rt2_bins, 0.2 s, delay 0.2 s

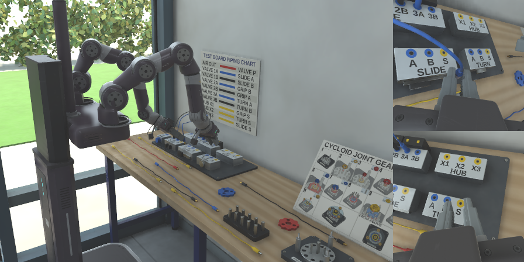R 532 -243 891, 61 24 -76, 37 -93 1, 19. L 480 -44 865, 62 -55 -57, -39 -84 38, 12. Base. Camera -550 -1593 1517, 56 77 -31, 81 -59 1

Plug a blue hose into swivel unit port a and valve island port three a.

0 118 121 131 128 127 119 204 140 103 123 142 128 128 254 128 128 128
